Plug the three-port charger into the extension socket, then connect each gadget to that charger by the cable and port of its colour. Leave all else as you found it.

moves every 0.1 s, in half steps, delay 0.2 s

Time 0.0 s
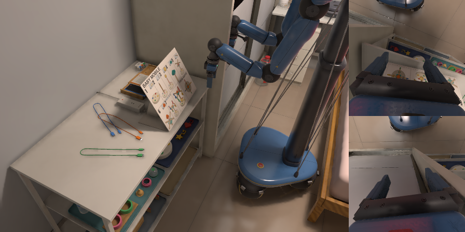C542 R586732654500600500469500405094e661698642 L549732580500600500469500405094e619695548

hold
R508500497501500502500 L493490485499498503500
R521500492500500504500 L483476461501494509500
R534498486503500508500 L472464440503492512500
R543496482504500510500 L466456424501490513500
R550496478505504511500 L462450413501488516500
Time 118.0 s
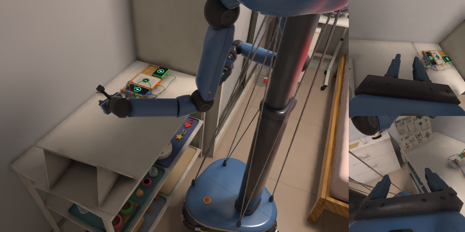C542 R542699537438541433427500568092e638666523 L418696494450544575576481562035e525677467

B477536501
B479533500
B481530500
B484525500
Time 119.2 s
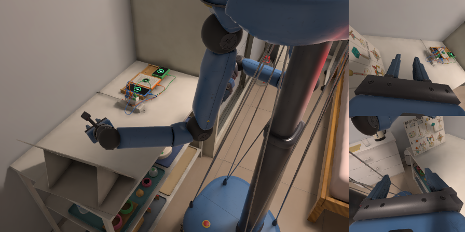C542 R538699500438541434427500568092e633666487 L413696456450543575576480562035e521677431

hold
L489490467501494494500
L478480436504486488500
L471470412507480484500
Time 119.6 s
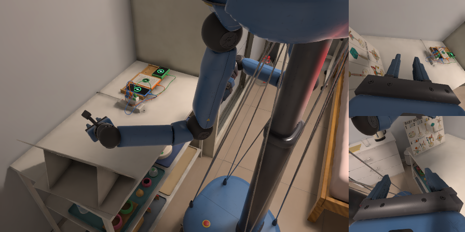C542 R538699501438541433427500568092e633666487 L414696457450543575576481562035e521677431

L466468396506476480500
L464470386507474477500
L464476383507474477500
L467492395507474474500
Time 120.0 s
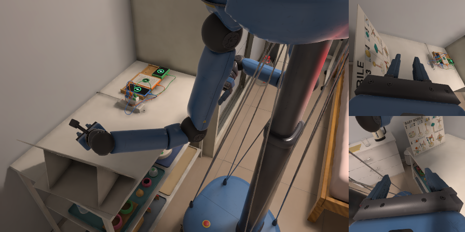C542 R538699501438541433427500568092e633666487 L408691439445547569564470571035e514675426

L471510412506476472500
L473522439504480476500
L479526463504486481500
L485522488503492489500
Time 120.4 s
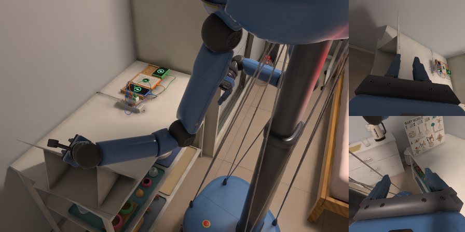C542 R538699501438541433427500568092e633666487 L400689416442554562542455579035e503671418

L491512501
hold
L498500501
L500500500
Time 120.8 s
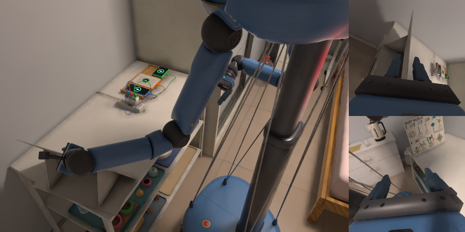C542 R538699501438541433427500568092e633666487 L397693411443558559532450580035e499670415

hold
hold
hold
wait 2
L501500502
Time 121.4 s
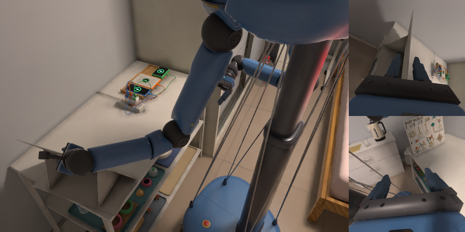C542 R538699501438541433427500568092e633666487 L397694412443558559532450580035e499670416

hold
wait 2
L492508514
L485516528
L479522534
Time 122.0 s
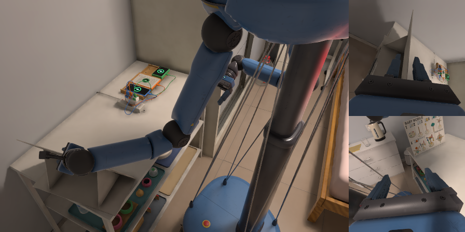C542 R538699501438541433427500568092e633666487 L397694412443558559532450580035e500670416

L475524532
L477524527
L481522522
L487512513
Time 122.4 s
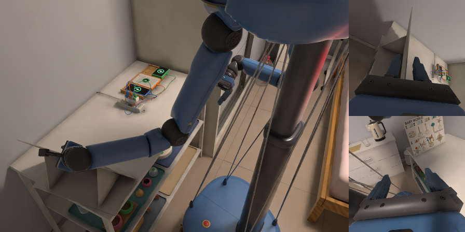C542 R538699501438541433427500568092e633666487 L392698418443558559532450580035e498669418

L494504506
L500500500
hold
L500498500500500500465
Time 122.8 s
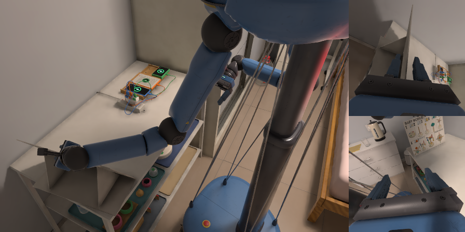C542 R538699501438541433427500568092e633666487 L389701422443558559532450580035e496669418

L500500500
hold
hold
hold
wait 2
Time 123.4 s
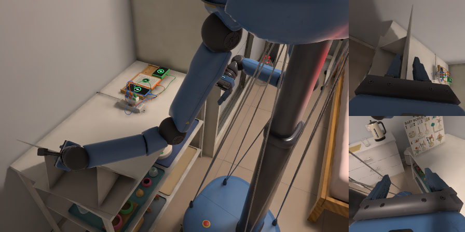C542 R538699501438541433427500568092e633666487 L389702422443558559532450580035e496669418

hold
hold
hold
hold
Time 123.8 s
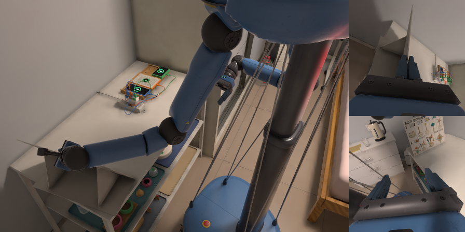C542 R538699501438541433427500568092e633666487 L389701422443558559532450580007e496669418

hold
L500486500
L500470500
L500456500
L502450499
L503452501
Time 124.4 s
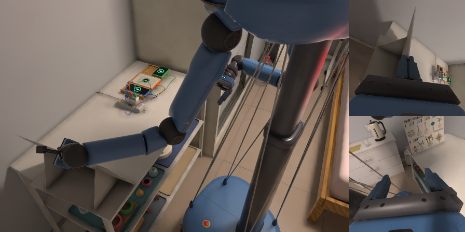C542 R537699501438541433427500568092e633666487 L389696422443558558532451581007e496669418

L500462500
L500478500
L500490500502500499500
hold
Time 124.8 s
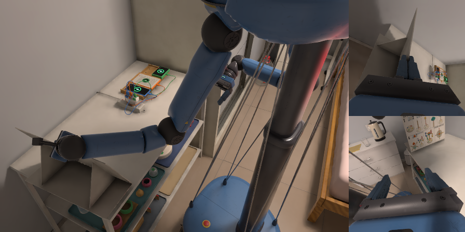C542 R538699501438541433427500568092e633666487 L389689422443558558532450581007e495668418

hold
hold
L522494519501508502500
L543490542501516502500
L561490559503522501500
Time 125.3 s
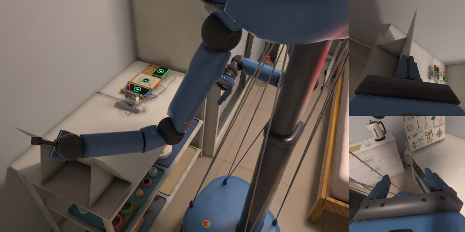C542 R538699501438541433427500568092e633666487 L389689422444558559532450580007e495668418

L571490568503526501500
L578492571503528501500
L580494568501530502500
L582498567500530500500
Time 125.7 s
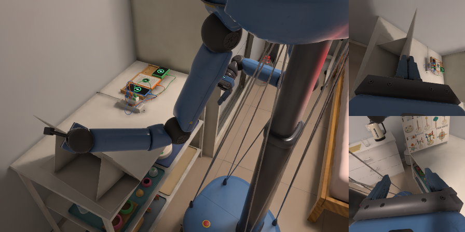C542 R538699501438541433427500568092e633666487 L401687433453558567544450574007e502671422

L584498565502530499500
L585498564502528499500
L587498563502528499500
L587498563503528501500
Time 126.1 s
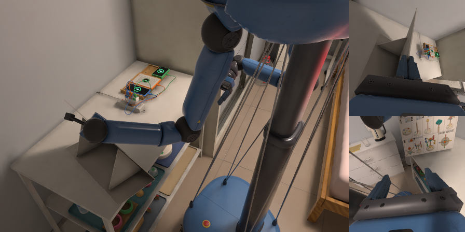C542 R538699501438541433427500568092e633666487 L419686448469558575560450563007e511675427

L586498562503528501500
L586498562502528499500
L584498563502528499500
L583498564502526499500
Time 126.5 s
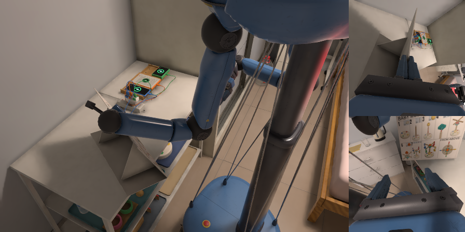C542 R538699501438541433427500568092e633666487 L438687462485558580572450549007e521677431

L581498565501526497500
L578498567502526496500
L575498571502526496500
L572498573502526496500
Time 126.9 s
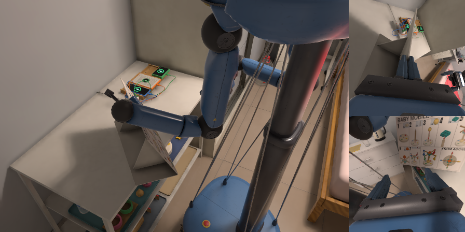C542 R538699501438541433427500568092e633666487 L456686476502558582580450534007e531677433

L567498576501526497500
L562498584501526497500
L559498590502526496500
L550498591502526496500
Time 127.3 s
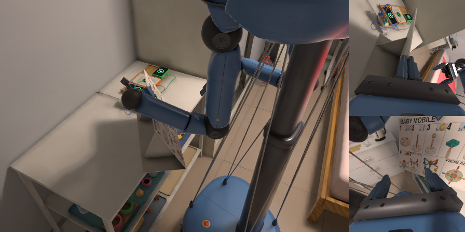C542 R538699501438541433427500568092e633666487 L474686495521557579584448515007e536677432

L541496592501524497500
L531496594500524496500
L523498597500522496500
L516498596501520497500
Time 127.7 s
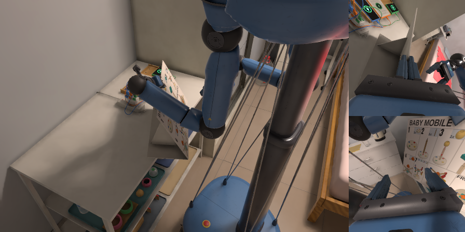C542 R538699501438541433427500568092e633666487 L484686512536556575584446500007e531677434

L510496598501520497500
L503496599499520498500
L499496600499518498500
L494498599501516497500
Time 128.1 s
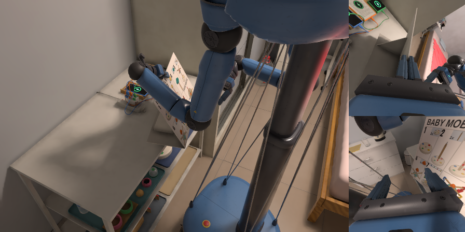C542 R538699501438541433427500568092e633666487 L488686533549555567582444486007e518676444

L491500598501516497500
L489506595499514498500
L486514591499512498500
L490522577499510498500
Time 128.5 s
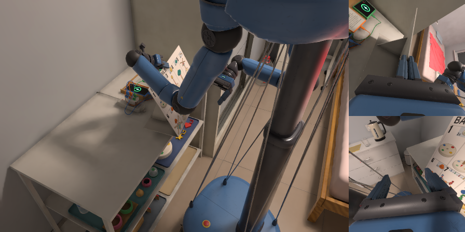C542 R538699501438541433427500568092e633666487 L488687554559554560578443474007e506669461

L493526561497506499500
L496524535498504501500
L499516517
L499506506
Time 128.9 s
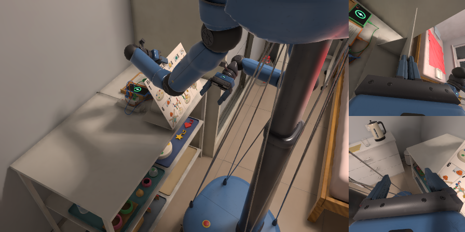C542 R538699501438541433427500568092e633666487 L486692571564554554575442468007e498659476

L498500501
hold
L498498501499500498500
hold
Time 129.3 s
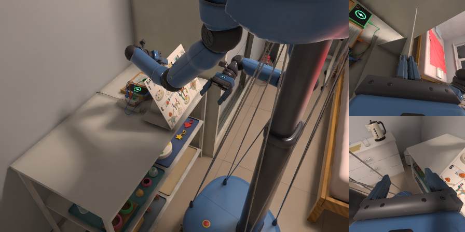C542 R538699501438541433427500568092e633666487 L486694574564555553576443468007e497657479

hold
L500512500
L499524498501500497500
L499528498
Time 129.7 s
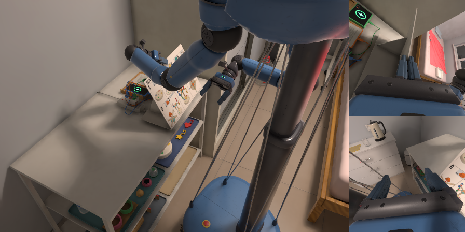C542 R538699501438541433427500568092e633666487 L486694574564555553575443468007e496657479

L497524499
L498514501
hold
hold
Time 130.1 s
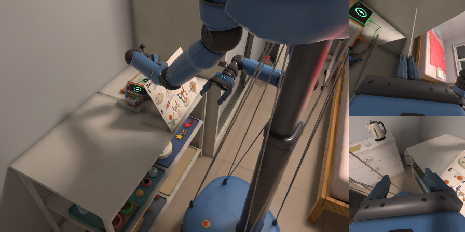C542 R538699501438541433427500568092e633666487 L485700574565554554575442468007e496656480

L502498499
hold
hold
L502500499500500500523
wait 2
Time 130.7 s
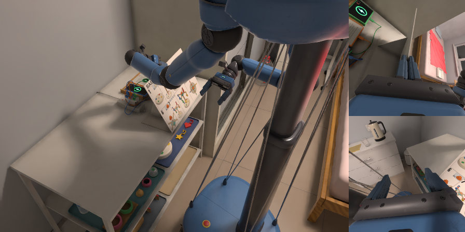C542 R538699501438541433427500568092e633666487 L485701574565555553575442468007e495655480

L499498498
hold
hold
L499498498
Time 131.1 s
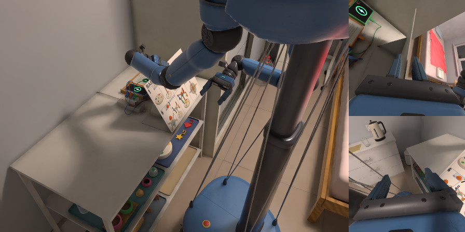C542 R538699501438541433427500568092e633666487 L485701574565555553575442468030e495655480

L490490492
L479482482
L468474475
L459468469500500500530
L453466470
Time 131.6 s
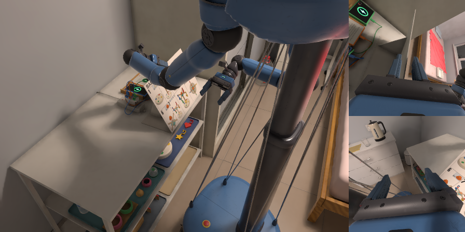C542 R538699501438541433427500568092e633666487 L483699572565555553575442468030e495656479

L452468473
L465476482
L479486492
L489494497
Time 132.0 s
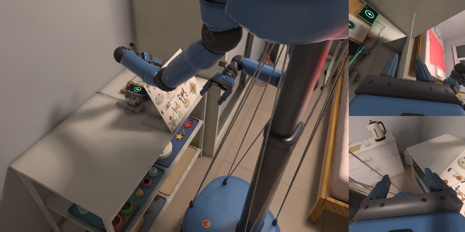C542 R538699501438541433427500568092e633666487 L472691565565555553575442468060e489655477

hold
hold
L502498499
hold
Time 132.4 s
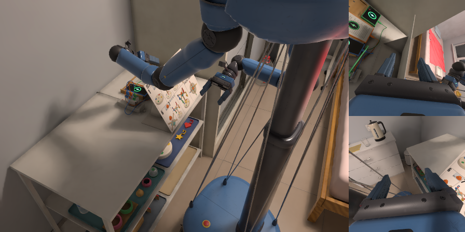C542 R538699501438541433427500568092e633666487 L470690565565555553575442468060e488654477

hold
L500500500
hold
hold
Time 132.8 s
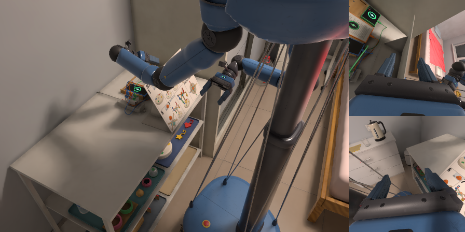C542 R538699501438541433427500568092e633666487 L470690564565555553575442468060e489654477

hold
hold
hold
hold
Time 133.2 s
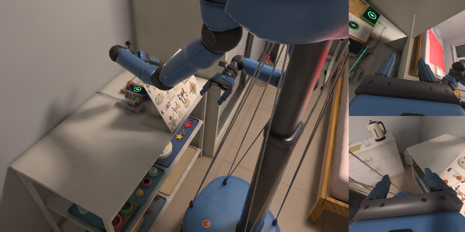C542 R538699501438541433427500568092e633666487 L470690564565555553575442468060e489654477

done
